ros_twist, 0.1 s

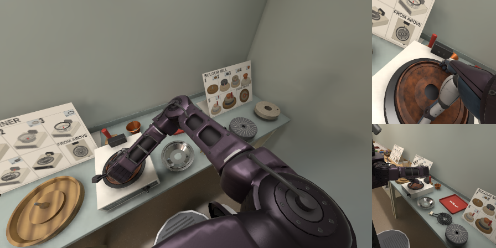R 456 108 81, 6 25 -97, 98 -18 2, 81, tips 9 -27 92, 18 110 89, 3 109 92, -11 107 90, -26 106 69. Base. Head -29 49. Camera 121 -38 637, 58 -32 -75, -48 -88 0

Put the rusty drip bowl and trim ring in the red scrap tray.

twist: {linear: {x: -0.002, y: -0.002, z: 0.116}, angular: {x: 0.00, y: 0.00, z: 0.00}}
gripper: {position: 0.081}
thumb: {thumb_x: -0.009, thumb_y: -0.011, thumb_z: -0.007}
index: {index_x: 0.000, index_y: 0.000, index_z: 0.000}
middle: {middle_x: 0.000, middle_y: 0.000, middle_z: 0.000}
ring: {ring_x: 0.000, ring_y: 0.000, ring_z: 0.000}
little: {little_x: 0.000, little_y: 0.000, little_z: 0.000}
cmd_vel: {linear: {x: 0.000, y: 0.000}, angular: {z: 0.00}}
head: {pan: 0.00, tilt: 0.00}
